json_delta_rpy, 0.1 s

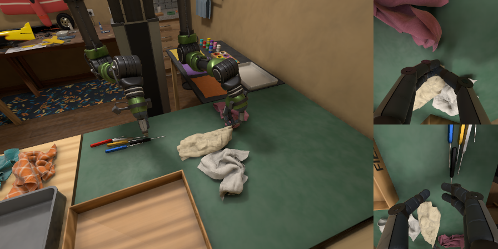R 493 -87 132, 0 0 -100, -100 0 0, 22, tips 0 -20 146, 12 19 146, -12 19 146. L 530 284 73, 0 0 -100, 90 44 0, 0, tips 0 3 144, 12 0 145, -12 -6 148. Base. Camera 985 -63 600, -69 21 -70, 32 95 -4

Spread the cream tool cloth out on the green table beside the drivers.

{"right": {"position": {"x": 2.5, "y": 2.6, "z": -1.8}}}
